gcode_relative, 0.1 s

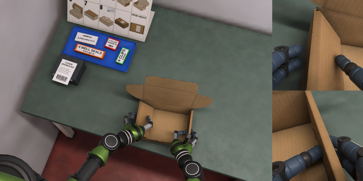R 496 -127 898, 79 -7 -60, -9 -100 0, 3, tips 0 0 139, 12 18 147, -12 21 148. L 497 84 906, 76 -2 -65, 11 -98 17, 47, tips 0 34 145, 12 -30 146, -12 -31 146. Base. Camera 140 -11 2218, 34 11 -94, 30 -95 0

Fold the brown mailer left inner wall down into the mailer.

T1 G91 G1 X0.0 Y0.0 Z0.0 A0.0 B0.0 C0.0 S0.0
T2 G91 G1 X-0.1 Y1.4 Z-1.1 A2.3 B-0.2 C-0.1 S39.4
T2 M100 (index) 0.0 1.4 0.6
